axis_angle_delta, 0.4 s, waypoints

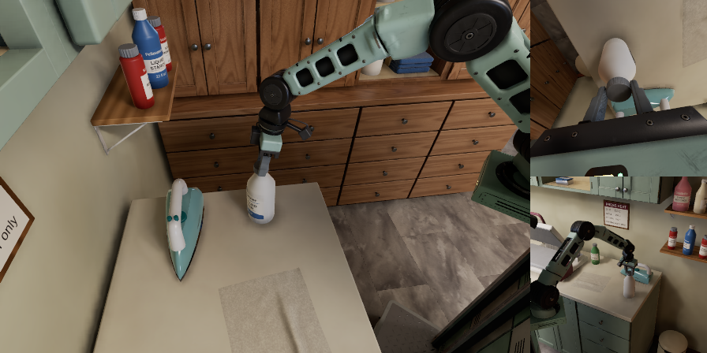R 779 159 202, 14 13 -98, -65 76 1, 40. Camera 406 636 733, 44 -58 -69, -80 -61 0

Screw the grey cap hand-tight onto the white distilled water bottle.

position: -0.1 0.1 -0.9; rotation: -0.01 0.01 -1.00 54.5; gripper: 3.0
